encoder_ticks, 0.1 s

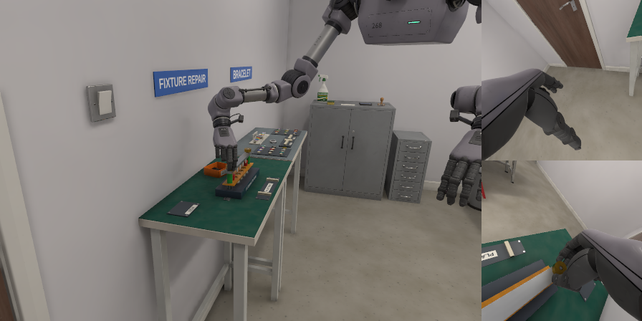R joints 24 15 63 49 -79 -77, 527 -302 118, -1 -1 -100, 40 92 -1, 24, tips 15 27 124, 22 66 125, 5 66 126, -11 40 66, -27 37 59. L joints -20 22 121 13 -63 12, 381 348 206, 0 0 -100, -100 0 0, 96, tips 15 12 123, 26 -105 124, 5 -106 125, -16 -106 122, -40 -102 103. Torso joints 680. Base. Camera 1158 557 476, -59 -75 -30, -79 62 1
2322,2215,2767,2603,1150,1169,24,15,27,124,22,66,125,5,66,126,-11,40,66,-27,37,59,1823,2297,3424,2200,1332,2190,96,15,12,123,26,-105,124,5,-106,125,-16,-106,122,-40,-102,103,680,0,0,2048

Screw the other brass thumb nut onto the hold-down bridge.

2213,2201,2916,2509,1299,1473,8,16,41,121,21,58,124,5,59,123,-11,40,63,-27,37,56,1824,2296,3424,2199,1332,2189,96,15,12,123,26,-105,124,5,-106,125,-16,-106,122,-40,-102,103,680,0,0,2048
